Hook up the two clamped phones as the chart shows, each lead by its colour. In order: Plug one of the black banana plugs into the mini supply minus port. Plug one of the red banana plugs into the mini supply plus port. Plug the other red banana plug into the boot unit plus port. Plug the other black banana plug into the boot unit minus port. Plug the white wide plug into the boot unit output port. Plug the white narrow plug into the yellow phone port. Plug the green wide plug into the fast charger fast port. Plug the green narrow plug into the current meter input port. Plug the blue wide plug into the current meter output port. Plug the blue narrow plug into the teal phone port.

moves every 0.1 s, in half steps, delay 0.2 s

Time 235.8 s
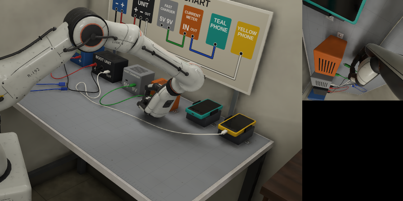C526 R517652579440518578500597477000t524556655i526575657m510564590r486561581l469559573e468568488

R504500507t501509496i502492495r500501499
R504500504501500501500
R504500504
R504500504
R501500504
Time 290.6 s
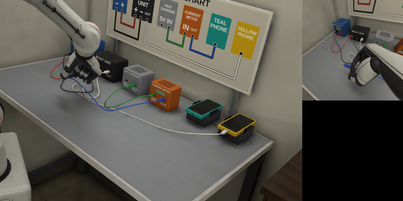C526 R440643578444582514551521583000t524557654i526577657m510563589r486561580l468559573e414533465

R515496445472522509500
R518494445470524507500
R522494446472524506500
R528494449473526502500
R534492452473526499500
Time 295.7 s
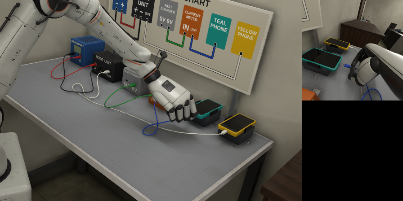C526 R554655545537591521571487431000t524557655i526577657m510564590r485561580l469560573e442548489

hold
hold
R503498503
R509498508501502499500
R509498508
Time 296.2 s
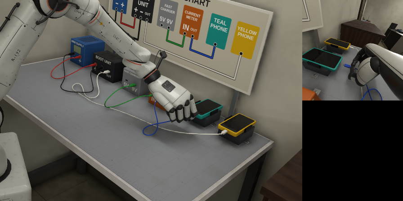C526 R554655545537591521571487431000t524557654i526577657m510564591r486561581l469559574e442548490

R506498506501500501500
R504498504
R504498504
R503498503
R503498503
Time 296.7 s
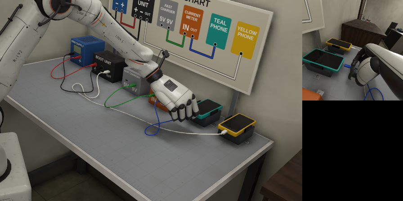C526 R556655548537591521571488431000t524557654i526577657m510564591r486561581l469559574e444550491

R503498503
R503498503
R503496503t502505498i501495497r500500499
R503496503i501494497m500500499l500501499
R503496503501500499500t501506497i501493496
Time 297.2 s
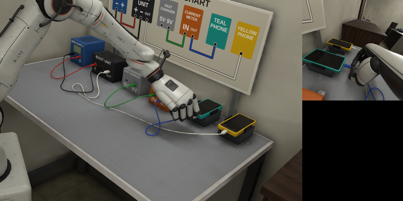C526 R557655549536591521571488431000t524557654i526577657m510564591r486561581l469559574e444551492

Rt501507497r500501499
Rt502508496i502492495
hold
Rm500500499
hold
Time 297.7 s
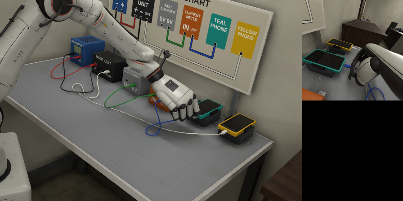C526 R557655549537590521571488430000t524557654i526577657m510564590r486561580l468559573e444551492

Rt502510495i502490494
Rt503515492i503485491m500500501
Rt503517491i503483490
R501496507
Rm500500499
R503498508t504517490
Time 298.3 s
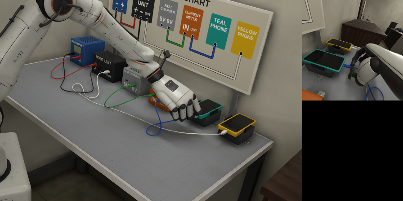C526 R558655549537590522571488430000t523558654i527577657m510564590r486561580l469560573e444551492

Ri504482489
R506496511
R506496511
R506496514
hold
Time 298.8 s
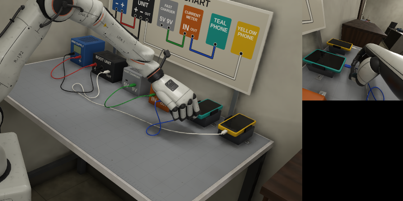C526 R558655549537590521570488430000t522558654i526577657m510564589r486561580l469560573e445551492

hold
hold
hold
hold
R507496516
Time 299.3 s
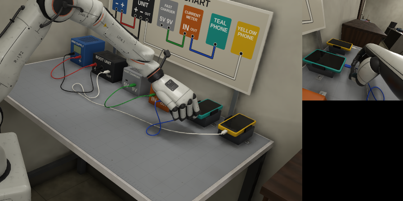C526 R558655549537590521570488430000t522558654i526577657m510564589r486561580l469560573e445551492

hold
R507496516
hold
hold
hold
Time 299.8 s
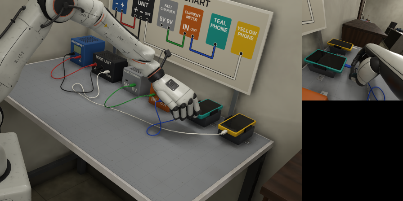C526 R558655550537590521570488430000t522558654i526577657m510564589r486561580l469560573e445552493

Rt504515492i503484491m500500501r500499500
R506496511t503505496i501494495m499501505r500497504l500500503
Rt501493500i498504498m499499508r500497510l502495507
Rt500490500i496509499m500497512r500497511l502496510
Rt500488502i498510501m500497508r500499508l501498507
Rt500493501i498508502m500498506r500500503l500501504
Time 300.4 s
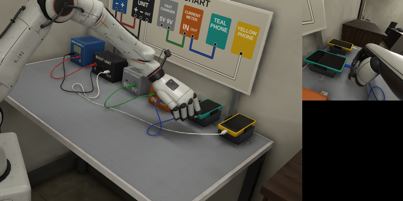C526 R558655550537590521570488430000t524556653i526579655m509563596r486558587l470556578e445552493

Rt500498501i498506503m500500503r500500502l500500502
Rt500501500m500501503
R499500499i500500501
R494498492i500497499
R493494487
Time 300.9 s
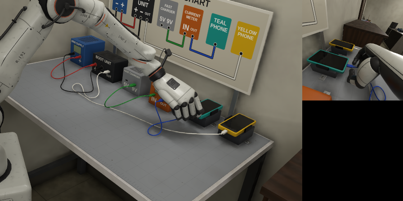C526 R559655552537590522571488430007t524547655i524590658m509561605r486557594l470555585e445552493

R493490487
R491480486
R489472483i500499500
R484466479
R482462476
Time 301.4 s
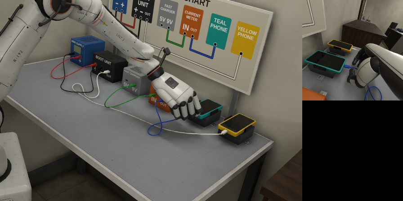C526 R557652549537590522571488430005t524547655i525587657m509561605r486557594l470555585e443549490

R480466477
R484474482
R491484489
hold
hold
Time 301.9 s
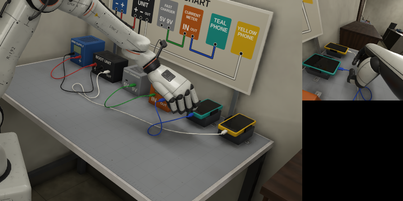C526 R553644544537590522571488431005t524547655i525587657m509561605r486557594l470555585e438544485

hold
hold
R509518508
R518538518
R520546520
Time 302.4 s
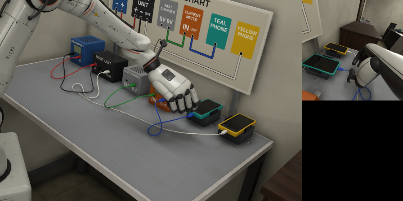C526 R553644544537590522571488430005t524547655i525587657m509561605r486557594l470555585e438544485

R516536515
R511526511
R507520507
R504514504
R503508503
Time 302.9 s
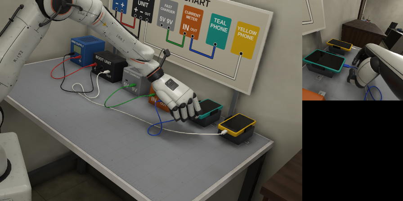C526 R557655549537591521571488430005t524547655i525587657m509561605r486557594l470555585e444550491

hold
hold
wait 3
Rt500504500i501495500
hold
R501498499t500504500i500496500
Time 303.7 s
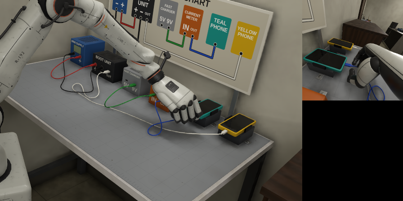C526 R558657550537590522571488430005t524547655i525587657m509561605r486557594l470555585e445552493

Rt500503499i500496498m500501499r500500499l501500499
Rt501500500i500499500m500501500r499500500l501500500
Rt501501499i501496499r500500499
Rt501505497i501493497m500500496r500501496l500501497
R499498499t499500500i500501500m500500501r500500501l500500501
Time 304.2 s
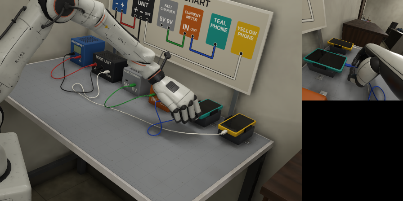C526 R558657550537590522571488430000t525552654i526581657m509562605r486557593l470555584e445552493

R500498500t499499501r500500502l500500501
R501498501t499498502
R501498501t500499501
R503498503
R503498503
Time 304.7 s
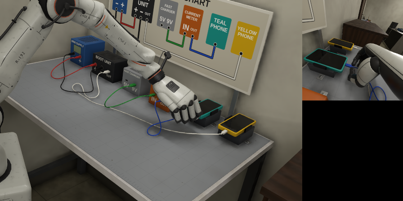C526 R559657550537590522571488430000t524552655i526581656m509562606r486557594l470555584e446552493

R504498501
hold
R501498501i499499500
R500498500
Rt501501500
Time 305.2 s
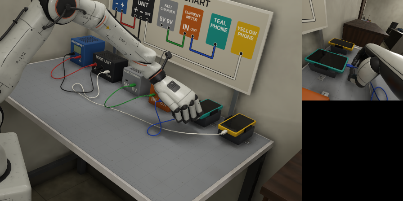C526 R560657551537590522571488430000t524551655i526582657m509562606r486557594l470555584e446553494

Rt501502499
Ri500498499
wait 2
Rt501506497i501493497m500500498r500500498l500500499
Rt502513494i503488494m500499495r500500496l501500496
Rt502518491i503483490r500500496l501501496
Ri503484491m500500495r500500496l501501496
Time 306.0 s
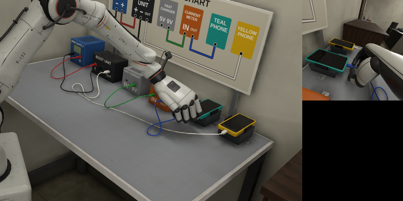C526 R560657551537590522571488430000t524552654i526581657m509562605r486557593l470555584e446553494

Rm500500495r500500496l501501496
Rt503516492m500500496r500501496
R500496500m500500496r500501496l500501497
R501496501m500500496r500501496l500501497
R503496503m500500496r499501496l500501497
